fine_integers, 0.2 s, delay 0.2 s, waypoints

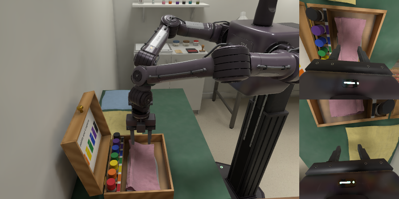R 551 -41 111, 0 0 -100, 99 -16 0, 54. L 580 138 110, 1 0 -100, -99 16 -1, 54. Base. Camera 680 782 681, -18 -85 -50, -98 20 1
55121,-4131,11054,23883,20338,-21,5398,57989,13770,11047,-20341,23879,-71,5415,0,0,0

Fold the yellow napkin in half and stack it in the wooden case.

55240,-4561,10953,23848,20283,108,5398,58117,13366,11037,-20273,23821,-127,5416,2565,-10160,-198
